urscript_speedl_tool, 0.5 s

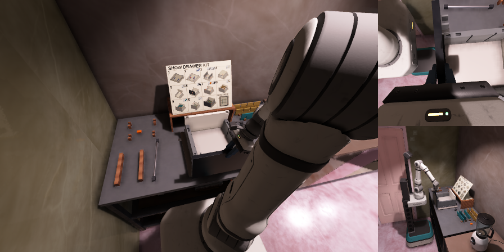R 170 520 342, -44 89 -9, -20 0 98, 18. Base. Camera 739, 0 71 70, 100 0 0

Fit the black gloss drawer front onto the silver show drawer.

speedl(in_tool([-0.009, 0.013, 0.015, 0.00, 0.00, 0.00]), a=5)
rq_move(255)
set_base([0.000, 0.000, 0.000])
